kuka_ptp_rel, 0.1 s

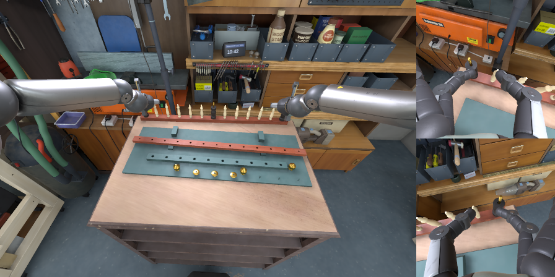R joints 97 37 -122 78 -29 -29 -136, 818 -306 130, 78 -12 -62, -15 -99 1, 34, tips 0 -26 145, 23 103 129, 0 25 147, -23 102 129. L joints 98 36 -124 76 -31 -31 -130, 818 327 128, 77 19 -61, 24 -97 -1, 33, tips 0 26 145, 23 -103 129, 0 -25 147, -23 -102 129. Torso joints 883. Base. Head 3 48. Camera 139 4 648, 67 3 -74, 5 -100 0

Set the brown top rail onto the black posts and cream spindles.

R: PTP_REL {A1 0.54, A2 4.16, A3 -0.74, A4 4.81, A5 1.77, A6 -0.13, A7 -1.07}
R: GRIP(54.5)
R: SET_thumb({thumb_x 0.0, thumb_y -3.5, thumb_z 0.1})
R: SET_middle({middle_x 0.0, middle_y 3.0, middle_z 0.0})
L: PTP_REL {A1 0.74, A2 3.72, A3 -0.88, A4 4.11, A5 2.64, A6 1.14, A7 -2.03}
L: GRIP(54.2)
L: SET_thumb({thumb_x 0.0, thumb_y 3.5, thumb_z 0.1})
L: SET_middle({middle_x 0.0, middle_y -3.0, middle_z 0.0})
